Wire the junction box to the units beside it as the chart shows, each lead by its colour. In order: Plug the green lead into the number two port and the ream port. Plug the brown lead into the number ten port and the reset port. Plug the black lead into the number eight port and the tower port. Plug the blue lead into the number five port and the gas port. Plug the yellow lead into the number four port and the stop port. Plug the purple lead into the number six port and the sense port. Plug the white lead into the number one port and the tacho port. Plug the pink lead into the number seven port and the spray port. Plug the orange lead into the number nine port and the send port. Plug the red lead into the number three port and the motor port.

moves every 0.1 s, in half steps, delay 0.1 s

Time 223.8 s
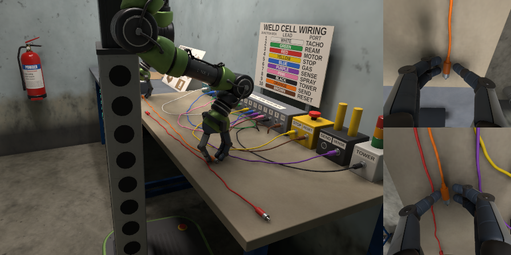C521 R520602458500600500588500548021t500480645i512518647m488519647e465507438 L435602637500600500406500465021t500520645i512481646m488482646e469516564

Rt500504500i500495500m500495500 Lt500496500i500504500m500505500
hold
hold
Rt500504500i500495500m500495500 Lt500496500i500504500m500504500
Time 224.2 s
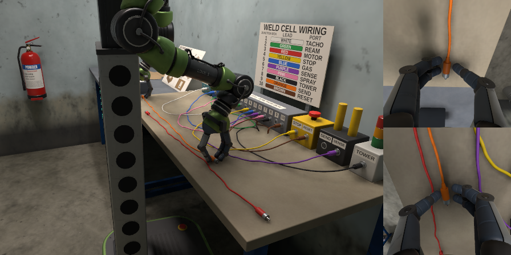C521 R520602458500600500588500548019t500481645i512516647m488517646e465507438 L434602637500600500406500465018t500519645i512483646m488483646e469516564

Rt500504500i500495500m500495500 Lm500504500
Rt500504500 Li500504500m500504500
Rt500504500i500495500m500495500 Lt500496500i500504500m500504500
Rt500499500i500495500m500498500 Lm500504500
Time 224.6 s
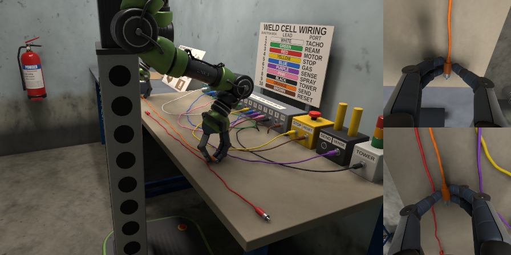C521 R520602458499600500588501548013t500482645i512511646m488513646e465507438 L434602637499600500407499464014t500517645i512487646m488487646e469516564

Rt500505499i500497499m500497499 Lt500501500i500504500m500504500
Rt500517493i500489495m500488495 Lt500495498i500503499m500503499
Rt500528486i500481490m500481490 Lt500483493i500512495m500512495
Rt500530484i500479489m500479489 Lt500472486i500519490m500519490
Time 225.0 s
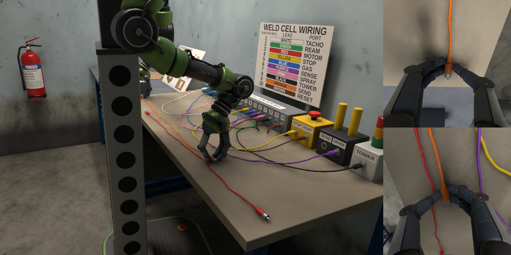C521 R520602458499600500588501548011t500482645i512509646m488510646e465507438 L434602637499600500407499465012t500518645i512489646m488489646e469516564

R501506503 L503504499t500472485i500521489m500521489
R502500501501500498500 L503490499
R502484501501500496500t500528486 L508464496
R504464501504500495500 L516430495500502500500t500477488i500519491m500519491
